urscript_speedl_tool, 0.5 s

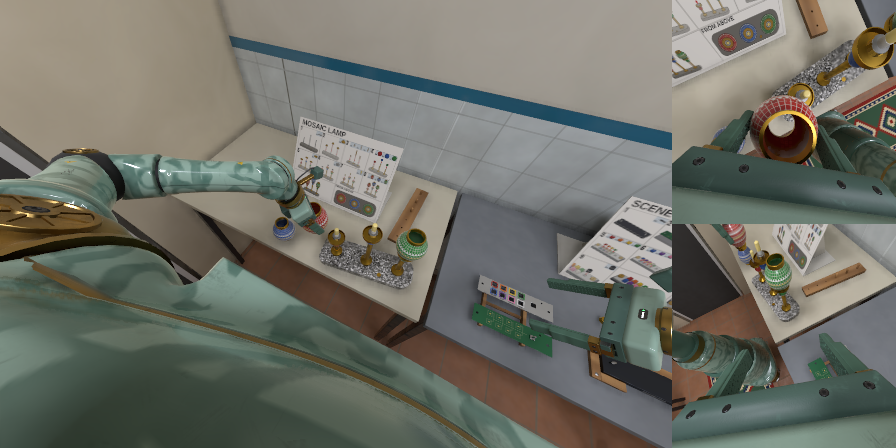R 393 427 109, -49 73 47, 69 0 72, 95. L -64 532 379, 34 93 15, 39 1 -92, 82. Base. Head 28 56. Camera 756, 0 83 56, 100 0 0

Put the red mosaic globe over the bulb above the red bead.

speedl(in_tool([0.000, 0.000, 0.000, 0.00, 0.00, 0.00]), a=5) # right
rq_move(36) # right
speedl(in_tool([0.010, 0.036, -0.025, -0.05, -0.01, 0.12]), a=5) # left
rq_move(88) # left
set_base([0.000, 0.000, 0.000])
set_head([0.00, 0.00])
